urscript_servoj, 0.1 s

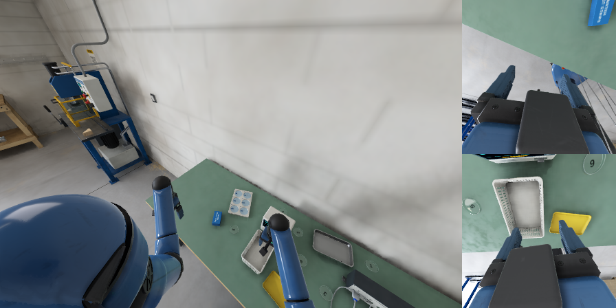R joints -30 14 90 0 -104 36, 460 0 978, -1 0 -100, -10 -99 0, 79. L joints 44 13 100 0 -113 -44, 386 511 1032, 0 0 -100, 0 -100 0, 94. Torso joints 845. Base. Camera 108 37 1784, 71 34 -62, 43 -90 0
servoj([-0.5170, 0.2372, 1.5637, 0.0002, -1.8086, 0.6202]) # right
rq_move(41) # right
servoj([0.7690, 0.2308, 1.7449, -0.0001, -1.9760, -0.7690]) # left
rq_move(0) # left
set_torso([0.845])
set_base([0.000, 0.000, 0.0000])

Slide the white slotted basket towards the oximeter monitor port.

servoj([-0.5020, 0.2159, 1.4604, -0.0003, -1.6755, 0.6836]) # right
rq_move(150) # right
servoj([0.7694, 0.2317, 1.7426, 0.0001, -1.9750, -0.7694]) # left
